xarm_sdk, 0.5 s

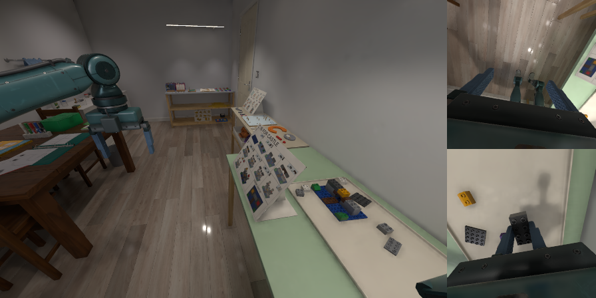R 31 -656 93, 0 0 -100, 4 -100 0, 30. L 533 184 345, 0 0 -100, 0 -100 0, 110. Base. Camera 118 -16 570, 85 -16 -51, -19 -98 0
right.set_servo_cartesian([30.6, -655.9, 92.6, 179.8, 0.0, 2.4])
right.set_gripper_position(236)
left.set_servo_cartesian([533.1, 183.9, 344.9, -180.0, 0.0, 0.0])
left.set_gripper_position(850)
base.move(0.0, 0.0, 0.0)

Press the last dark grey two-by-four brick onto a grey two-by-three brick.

right.set_servo_cartesian([147.8, -649.2, 98.2, 179.8, -0.4, 0.6])
right.set_gripper_position(0)
left.set_servo_cartesian([533.2, 183.7, 345.0, -180.0, 0.0, 0.0])
base.move(0.2, 0.0, 0.0)
